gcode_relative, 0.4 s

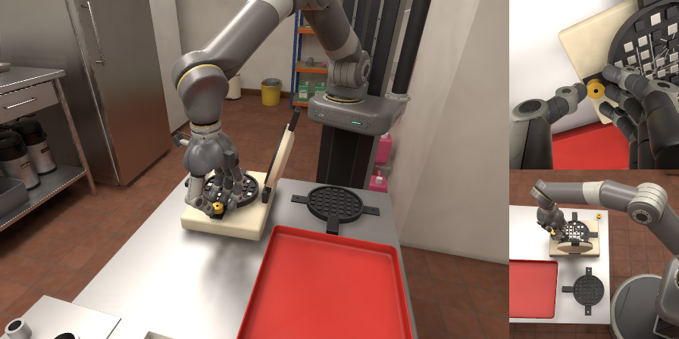R 717 -26 87, -5 0 -100, -100 2 5, 23, tips 0 -22 174, 30 19 177, 0 25 178, -30 19 177. Base. Camera 1097 368 497, -69 -51 -51, -60 80 0

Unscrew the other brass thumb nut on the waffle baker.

G91 G1 X-0.4 Y1.8 Z-0.8 A0.0 B0.0 C46.9 S7.9
M100 (thumb) 0.0 1.4 0.2
M100 (index) 0.0 -1.0 -0.1
